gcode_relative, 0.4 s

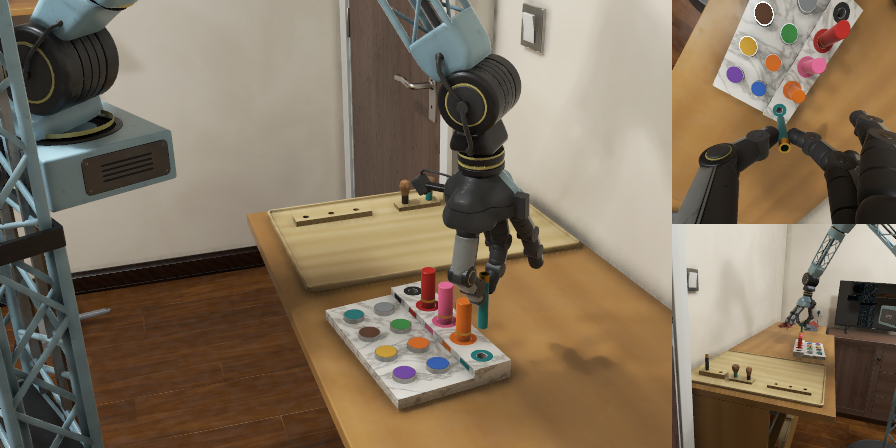R 394 -565 150, 10 2 -100, 97 22 10, 9, tips 0 -18 175, 30 94 177, 0 14 177, -30 99 175. Camera -374 -1220 690, 56 72 -41, 78 -63 -4

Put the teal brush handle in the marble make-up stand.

G91 G1 X-1.1 Y-0.9 Z-28.9 A0.0 B0.0 C0.0 S0.0
